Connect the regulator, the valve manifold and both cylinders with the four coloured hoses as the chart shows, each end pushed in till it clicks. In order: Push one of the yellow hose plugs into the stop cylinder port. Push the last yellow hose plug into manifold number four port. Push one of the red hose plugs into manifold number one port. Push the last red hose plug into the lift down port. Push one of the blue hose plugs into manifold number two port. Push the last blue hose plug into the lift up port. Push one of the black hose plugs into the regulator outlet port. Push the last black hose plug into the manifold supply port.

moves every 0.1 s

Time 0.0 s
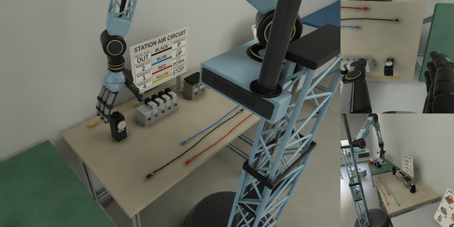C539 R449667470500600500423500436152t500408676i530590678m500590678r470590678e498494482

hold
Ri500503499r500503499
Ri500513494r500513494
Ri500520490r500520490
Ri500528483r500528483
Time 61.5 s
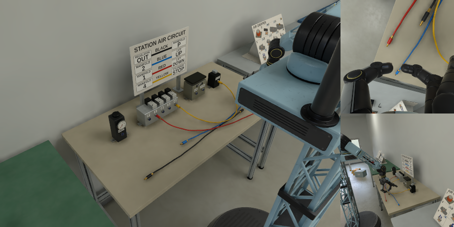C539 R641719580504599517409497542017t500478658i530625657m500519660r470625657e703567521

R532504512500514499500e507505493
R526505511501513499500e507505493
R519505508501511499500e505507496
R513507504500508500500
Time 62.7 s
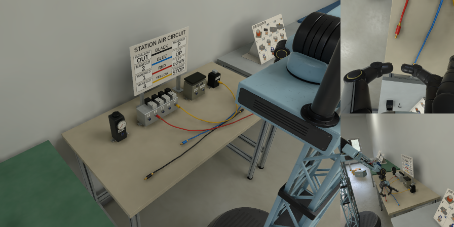C539 R656723585508598515422497563017t500478658i530625657m500519660r470625657e706571518

R479518477500503499500e500519502
R479527477500504500500
R481532479500504500500
R485535483500503500500e495536504
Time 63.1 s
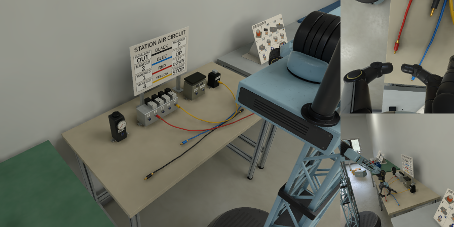C539 R648732576510598515426497567017t500478658i530625657m500519660r470625657e705581520

R489534488500502499500e497533502
R494530493500502500500
R496525496
R499518499
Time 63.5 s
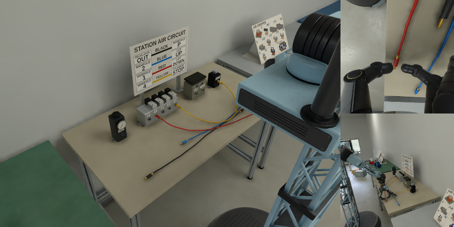C539 R644746572510598514428498569017t500478658i530625657m500519660r470625657e703593521

R499514499
R501509500
R500507500
R500505500
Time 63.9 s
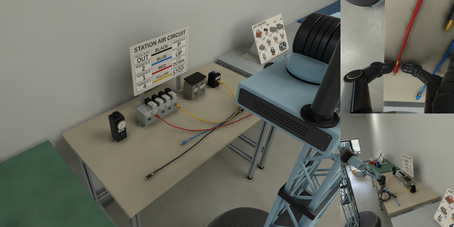C539 R644751572510598514428498569017t500478658i530625657m500519660r470625657e702596521

hold
R499502499m500501500
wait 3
Rt500502501m500497501
Rt500504501m500496501
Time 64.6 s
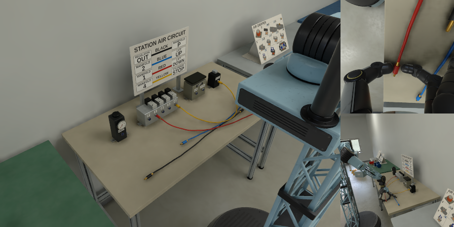C539 R644751571510598514428498569015t500480657i530625657m500518660r470625657e702596521

Rm500496501
Rt500503501m500495501
Rt500501499i500499501m500496498
Rt500507495i500494505m500485491r500497503
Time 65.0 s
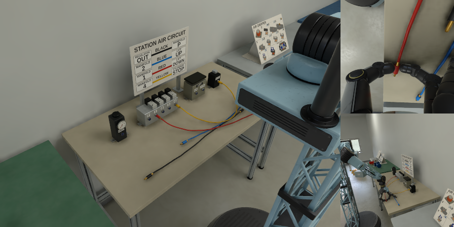C539 R644751571510598514428498569009t500482657i530625657m500515660r470625657e702596521

Rt500514491i500493506m500476483r500493506
R500501500t500516490i500493506m500474482r500492506
Rt500517490i500492506m500474483r500492506
Rr500492506
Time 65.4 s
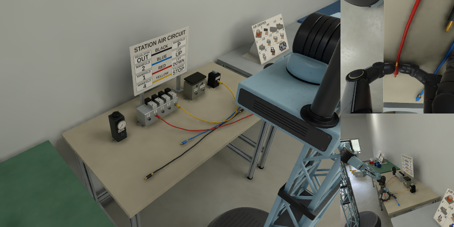C539 R643751572510598514428497569006t500483656i530622660m500512658r470616664e702597521

R501501500500500499500i500492506m500474483r500492505
Rt500517490m500473483r500492505
Ri500492506r500492505
Rt500518490m500473482r500492505
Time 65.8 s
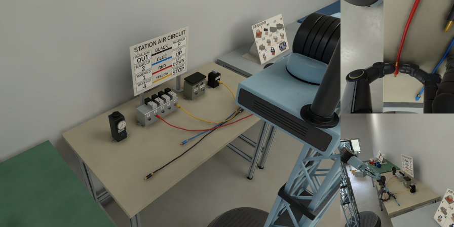C539 R643751572509598515428496569005t500484657i530620661m500512659r470609669e703597521

hold
Ri500507494r500508495
Ri500512489m500472481r500516488
Ri500512489r500516487
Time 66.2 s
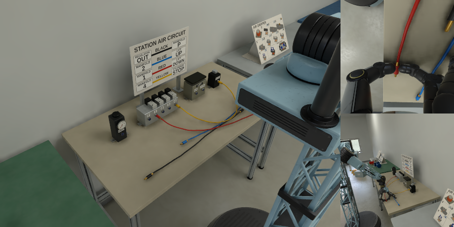C539 R644751572510598515428497569005t500484657i530627654m500512659r470619662e703597521

Ri500507494r500511491
Ri500499501
Ri500496504
Ri500496504
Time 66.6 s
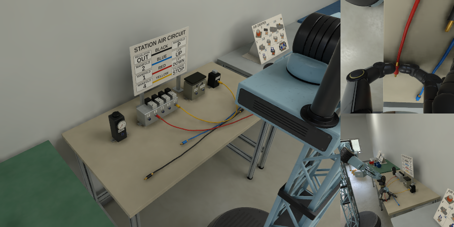C539 R644751572510598514428497569005t500484657i530628653m500512659r470626655e702597521

hold
hold
hold
R500494499e503498497
R498486499500499500500
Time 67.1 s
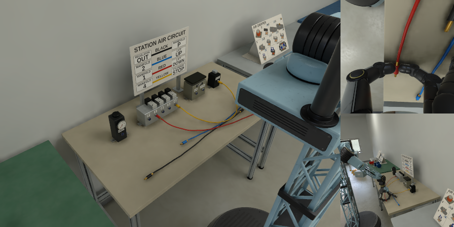C539 R644750571511598514428498569005t500484657i530627655m500512659r470626655e702596521

R494476500500495500500
R488470499500491500500
R478467499500486500500e495470508
R471469498500483500500e489473512
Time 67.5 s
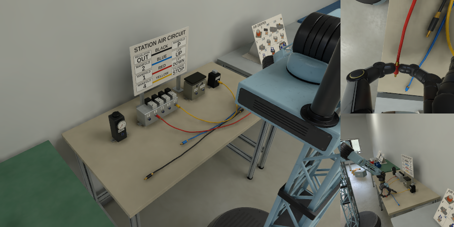C539 R637738571508598516418497558005t500484657i530627655m500512659r470626655e702586523

R466475499499481500500e484477516
R463481501499480500500
R461487501499480500500
R461490502499480500500
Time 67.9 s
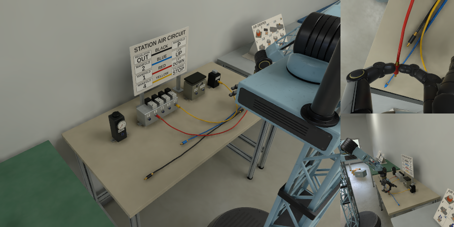C539 R622730572504598517406498533005t500484657i530627655m500512659r470626655e694578530

R461494502499480501500e474491520
R462496504499480501500e475495518
R463499505500480500500
R463501506500480500500
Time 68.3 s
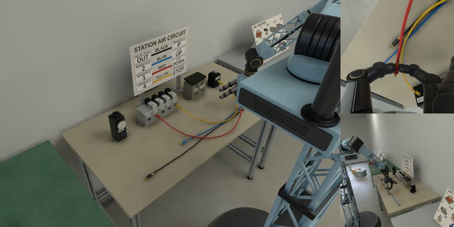C539 R607729573499599517400498505005t500484657i530627655m500512659r470626655e683575538

R463503507499481500500
R464504508499481501500e468498518
R465506509499480501500e467501517
R467507510500480500500e467501516
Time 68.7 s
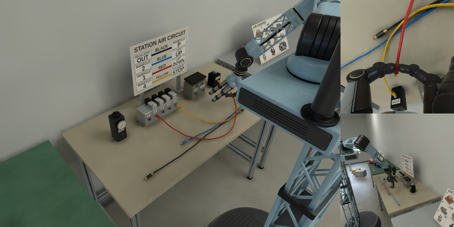C539 R592731577494599514403498477005t500484657i530627655m500512659r470626655e669574546

R467508511500480500500e464501516
R467508513500481500500e466502514
R469510515499481500500e466505513
R470511516499480500500e468506511
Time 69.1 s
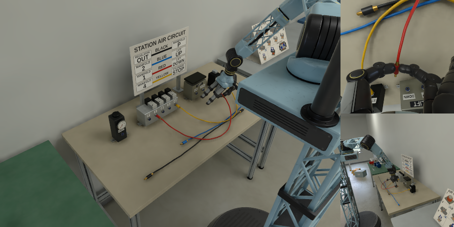C539 R579735583491599512413498451005t500484657i530627655m500512659r470626655e655576552

R471510518500480500500
R472511519500481500500
R475508520500484500500
R480508519500488500500
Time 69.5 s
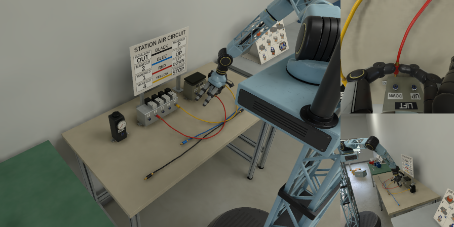C539 R569739590489599509426498433005t500484657i530627655m500512659r470626655e642579556

R485505516500493500500
R489503512
R493501507e500506501
R497499503
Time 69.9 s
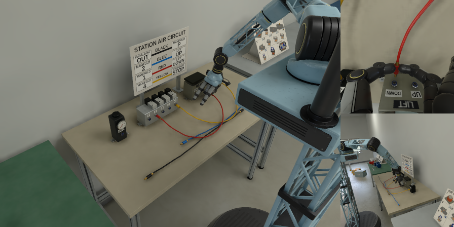C539 R564740595488599508430498428005t500484657i530627655m500512659r470626655e639583557

hold
hold
hold
R495499505
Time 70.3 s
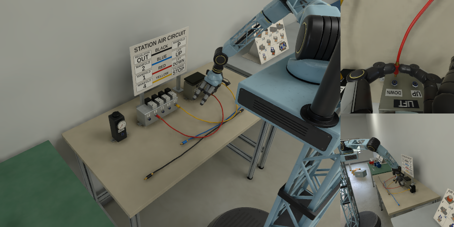C539 R564740595488599508430498428005t500484657i530627655m500512659r470626655e639583557

R490499510
R489499510499499499500
R492500506
R496499505500500500500
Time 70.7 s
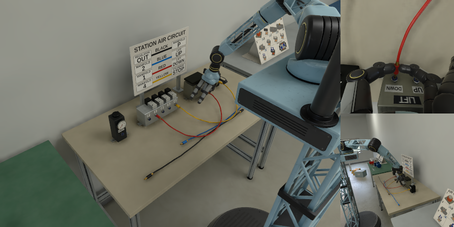C539 R561740599489599507431498428005t500484657i530627655m500512659r470626655e636585558

R497499504
R497500504
R495500504
R495500505
